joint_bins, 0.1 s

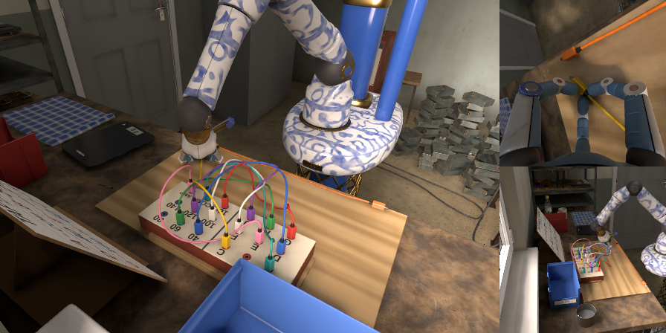R joints 26 42 10 103 -39 67 -27, 380 -236 21, -50 -36 -79, 64 46 -61, 17, tips 0 -17 133, 14 9 133, -14 8 132. Torso joints 575. Base. Camera 968 263 521, -71 -41 -58, -52 85 3

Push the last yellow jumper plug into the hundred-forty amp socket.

128 128 128 128 128 128 128 30 128 128 128 128 128 128 128 128 128 128 128 128 128
